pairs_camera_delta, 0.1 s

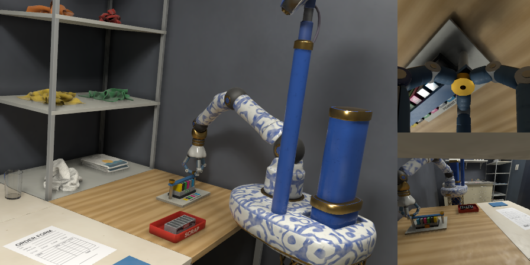R -20 205 2079, -11 98 19, 96 15 -23, 20, tips 0 -18 131, 15 8 132, -16 9 132. Base. Camera 687, 10 -98 -19

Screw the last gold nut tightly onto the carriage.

position x=+1 y=+0 z=-1 rotation rx=-1.1 ry=+9.8 rz=+1.9 grip=-15 thumb thumb_x=+0 thumb_y=+8 thumb_z=-4 index index_x=-13 index_y=-2 index_z=-7 middle middle_x=+11 middle_y=-10 middle_z=-8 | base forward=+0 left=+0 turn_left=+0.0
